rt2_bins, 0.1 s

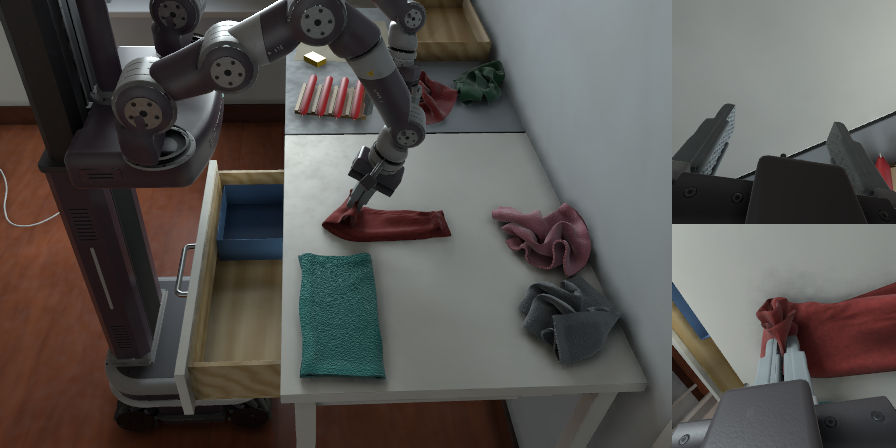R 430 -155 185, -37 13 -92, 88 -27 -39, 7. L 521 89 236, -15 -27 -95, -83 56 -3, 94. Base. Camera 320 -1126 1015, 5 74 -67, 100 -5 2

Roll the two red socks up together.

0 129 128 127 128 129 131 240 128 128 128 128 128 128 1 128 128 128
